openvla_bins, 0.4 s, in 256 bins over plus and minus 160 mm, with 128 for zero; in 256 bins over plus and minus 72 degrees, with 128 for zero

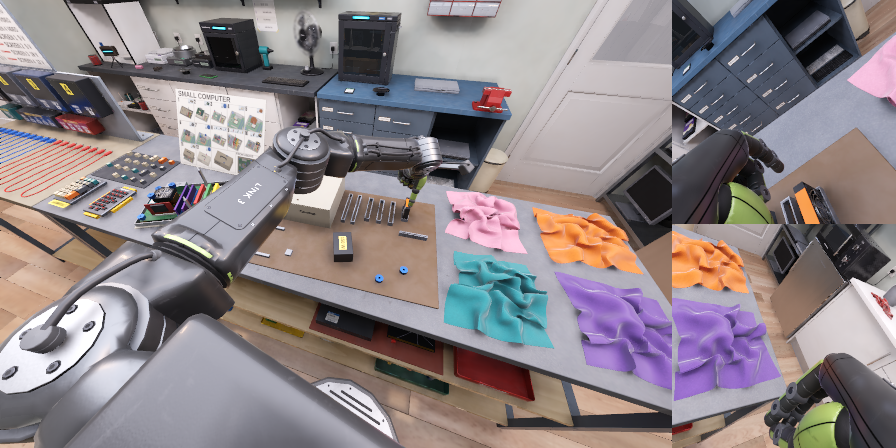R 567 245 254, 0 67 74, 89 -34 31, 0, tips 14 43 123, 24 50 125, 6 51 126, -10 41 60, -21 40 55. L 241 -96 716, 0 67 74, -26 72 -65, 49, tips 15 -3 124, 15 -90 125, 6 -43 74, -10 -40 66, -22 -39 60. Base. Head 28 48. Camera 573, 0 -67 -74

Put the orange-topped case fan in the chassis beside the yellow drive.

127 128 128 128 128 128 0 128 128 128 128 128 128 128 128 128 128 128 128 128 128 128 129 131 132 128 128 128 129 128 128 128 128 128 128 128 128 128 128 128 128 128 128 128 128 128 128 128 128
